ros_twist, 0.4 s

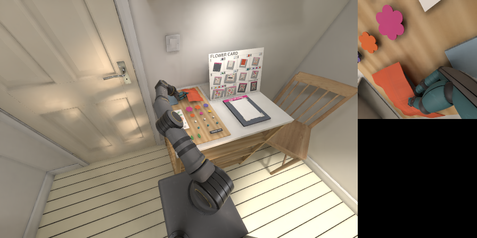R 641 -128 46, 22 -97 -6, 5 8 -100, 0, tips 12 35 104, 18 41 105, 4 43 105. Base. Head -18 50. Camera 14 136 578, 61 -20 -77, -31 -95 0

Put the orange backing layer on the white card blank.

twist: {linear: {x: -0.045, y: -0.006, z: 0.140}, angular: {x: 0.42, y: 0.02, z: 0.03}}
gripper: {position: 0.000}
thumb: {thumb_x: 0.000, thumb_y: 0.000, thumb_z: 0.000}
index: {index_x: 0.000, index_y: 0.000, index_z: 0.000}
middle: {middle_x: 0.001, middle_y: 0.003, middle_z: 0.004}
cmd_vel: {linear: {x: 0.000, y: 0.000}, angular: {z: 0.000}}
head: {pan: 0.00, tilt: 0.00}
